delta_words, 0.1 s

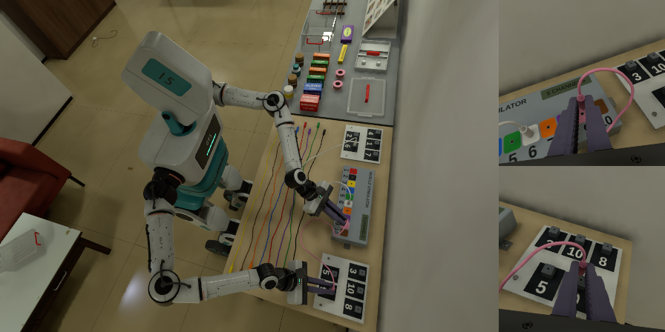R 100 1052 116, 77 64 -8, -10 0 -100, 11. L 184 1031 347, 65 64 -41, -54 0 -84, 11. Base. Camera 1129, -15 85 51, 99 17 0

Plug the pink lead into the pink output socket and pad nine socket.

R right 0 tipaway 0 close 11 L right 0 tipaway 0 close 11 B500500500
